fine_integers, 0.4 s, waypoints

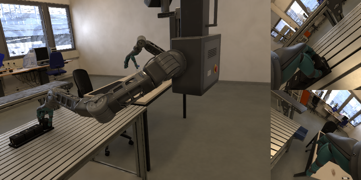R 596 -225 1110, 0 0 -100, 100 0 0, 96, tips 15 -12 123, 21 106 124, 4 106 125, -13 107 122. L 713 480 907, 13 16 -98, -98 -11 -14, 44, tips 15 -15 124, 23 -75 125, 6 -74 126, -10 -43 56. Base. Camera -363 1005 1376, 58 -76 -28, -81 -59 -8
59594,-22486,110961,22215,22212,14,9600,1493,-1202,12307,2112,10564,12424,394,10632,12533,-1255,10667,12163,71319,47991,90746,-21962,19513,164,4412,1495,-1529,12417,2348,-7451,12531,578,-7431,12581,-997,-4318,5570,0,0,0

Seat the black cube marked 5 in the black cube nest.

59521,-22541,110925,22214,22210,-4,9600,1492,-1200,12307,2113,10562,12425,393,10631,12533,-1256,10666,12164,71488,48234,89742,-22711,20345,115,2900,1689,-4303,11736,2239,-6117,12234,549,-5921,12149,-996,-4326,5572,-2,0,0
